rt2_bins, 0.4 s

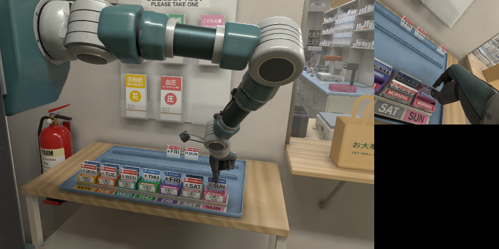R 401 -399 87, 7 0 -100, 99 -15 7, 0, tips 15 36 124, 17 54 126, 6 45 62, -10 43 56, -22 41 51. Base. Camera -476 -450 527, 94 17 -28, 19 -98 3

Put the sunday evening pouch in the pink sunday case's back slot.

0 128 129 135 128 128 128 249 128 126 128 128 130 128 128 128 128 128 128 128 128 128 128 128 128 128
